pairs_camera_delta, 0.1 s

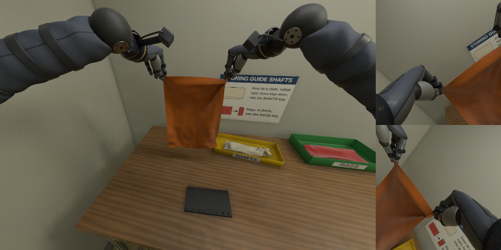R 151 -180 463, -12 51 85, -42 -80 42, 0, tips 13 45 124, 22 52 126, 4 49 126, -12 47 122, -28 49 109. L -92 -181 462, 14 48 87, -14 87 -46, 0, tips 14 -44 125, 22 -50 126, 4 -47 125, -12 -47 122, -28 -49 109. Base. Head 0 32. Camera 1388, 0 -85 -53

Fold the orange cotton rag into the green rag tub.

R: position x=+1 y=+0 z=-1 thumb thumb_x=+4 thumb_y=+14 thumb_z=-6 index index_x=-1 index_y=-11 index_z=-4 middle middle_x=+0 middle_y=-4 middle_z=-2 ring ring_x=+0 ring_y=+0 ring_z=+0 little little_x=+0 little_y=+0 little_z=+0 | L: position x=+1 y=+0 z=+0 rotation rx=+0.0 ry=+0.0 rz=+0.1 grip=+1 thumb thumb_x=+2 thumb_y=-16 thumb_z=-6 index index_x=-2 index_y=+11 index_z=-4 middle middle_x=+0 middle_y=+3 middle_z=-1 ring ring_x=+0 ring_y=+0 ring_z=+0 little little_x=+0 little_y=+0 little_z=+0 | base forward=+1 left=+0 turn_left=-3.3
